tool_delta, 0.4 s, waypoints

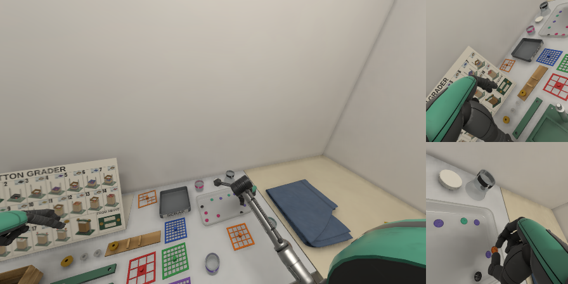R 158 574 461, 13 99 -4, 38 -1 93, 2, tips 18 34 106, 19 58 108, 6 44 67, -10 42 59, -21 40 54. L -396 366 156, -1 100 1, -11 1 -99, 96, tips 15 12 123, 24 -105 124, 6 -106 125, -10 -40 66, -22 -39 60. Base. Camera 616, 1 48 87, 100 -2 0

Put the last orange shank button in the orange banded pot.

R381410505501500501498t500503499i500498499m500500500r500499500l500500500 L500500500500500500500t500500500i499500500r500500500l501500500
